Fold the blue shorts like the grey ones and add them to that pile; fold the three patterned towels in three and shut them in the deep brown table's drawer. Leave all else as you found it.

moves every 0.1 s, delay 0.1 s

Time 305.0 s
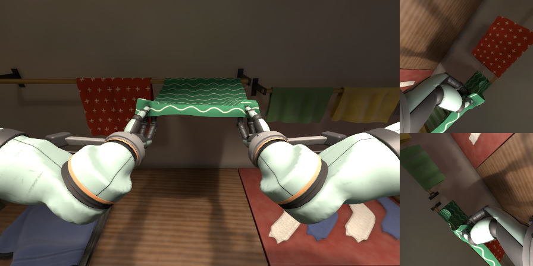C526 R525529339488441580492581558000t513541601i518545605m502541603e593506274 L470529340511441580492419441000t512461602i517454605m503457603e402507273 E500517

L500497498
hold
hold
hold
hold
B499500500
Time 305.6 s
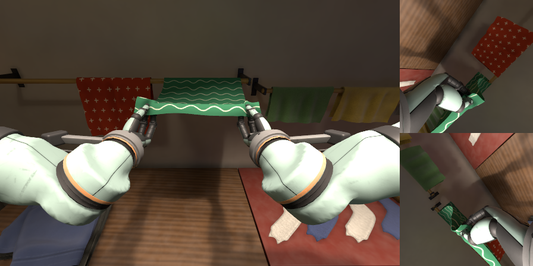C527 R525528339488441580492581558000t513541601i518545605m502541603e594505273 L470528339511441580492419441000t512461602i517454605m503457603e402507272 E500517

B491500500
B478500500
L500496493500500500500 B465501500
B454501500
B446501500
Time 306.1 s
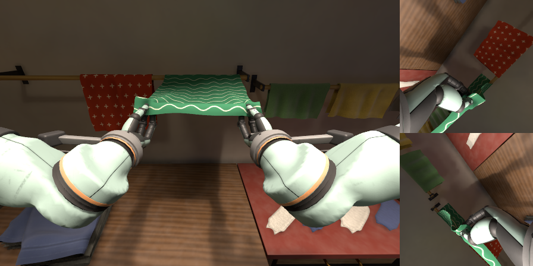C527 R525529337488442580492581558000t513541601i518545605m502541603e594505273 L470529337511442580492419442000t512461602i517454605m503457603e402506271 E500517

B442500501
B443500501
B447501500
B455501500
B467500500
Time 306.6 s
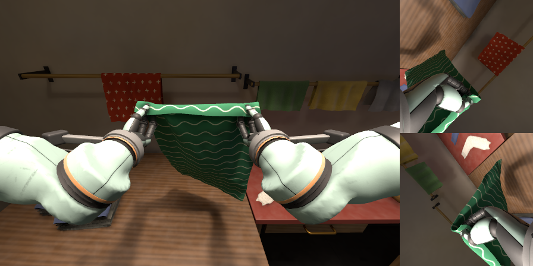C526 R525528339488441580492581558000t513541601i518545605m502541603e593506277 L470528339511441580492419442000t512461602i517454605m503457603e402507276 E500517

B480500500
hold
hold
hold
hold
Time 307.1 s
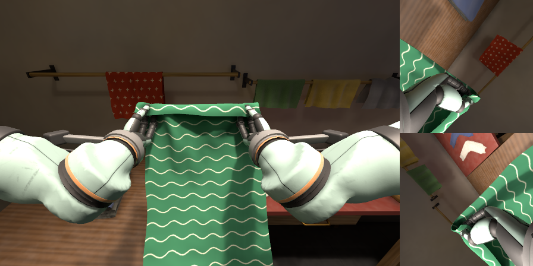C527 R525529339488442580492581558000t513541601i518545605m502541603e593506273 L470529339511442580492419442000t512461602i517454605m503457603e402507272 E500517

hold
hold
hold
hold
hold
